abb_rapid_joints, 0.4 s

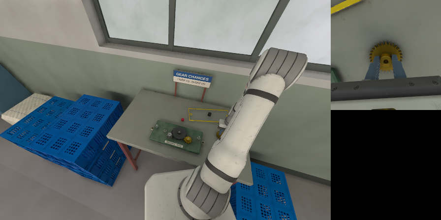R joints 42 39 120 0 21 -17, 392 -299 26, 0 0 -100, -42 -91 0, 25. Torso joints 573. Base. Camera 2 141 753, 67 -8 -74, -11 -99 0
MoveAbsJ [42.1,38.7,120.4,-0.2,20.9,-17.0], vmax, fine, tool0;
g_MoveTo 24.9;
Set_torso [573.0];
Set_base [0.0,0.0,0.0];

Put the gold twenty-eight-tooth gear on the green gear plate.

MoveAbsJ [41.4,33.6,121.5,-0.2,25.0,-16.2], vmax, fine, tool0;
g_MoveTo 0.3;
Set_base [-0.1,-0.1,0.0];
